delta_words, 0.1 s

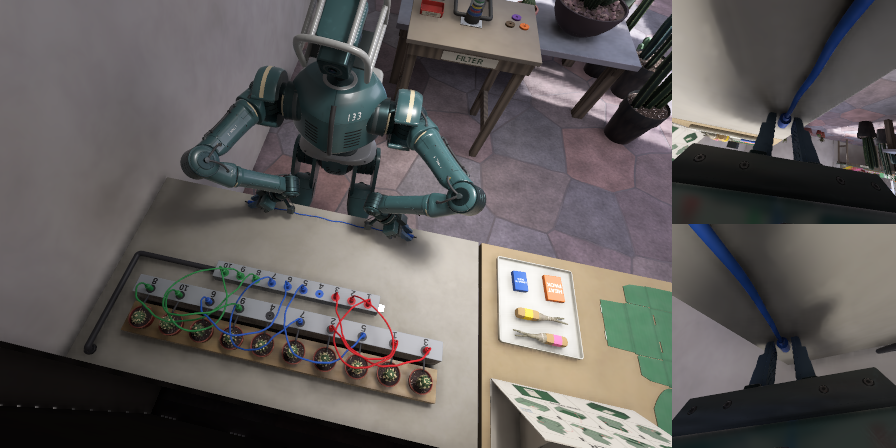R -241 1104 710, -70 70 14, -21 -2 -98, 22. L 326 1104 591, 69 70 -15, 20 1 98, 22. Base. Camera 1919, 5 87 49, 100 -6 0

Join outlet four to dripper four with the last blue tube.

R down 2 tipaway 0 open 1 L left 1 down 1 tipaway 0 open 1 B500500500
